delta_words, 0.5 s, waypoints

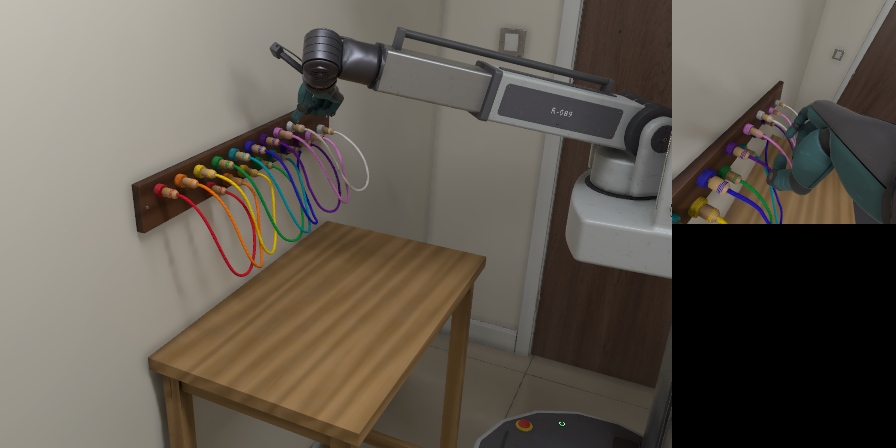R -66 402 1404, -39 88 26, 43 -7 90, 12, tips 17 26 104, 18 70 105, 6 36 87, -9 31 78, -18 32 70. Base. Camera 784, 0 42 91, 100 -1 0

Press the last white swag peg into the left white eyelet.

R left 70 down 32 near 21 tipaway 15 ccw 1 tipright 4 close 1t500500500i500500500m500500500r500500499l500500501
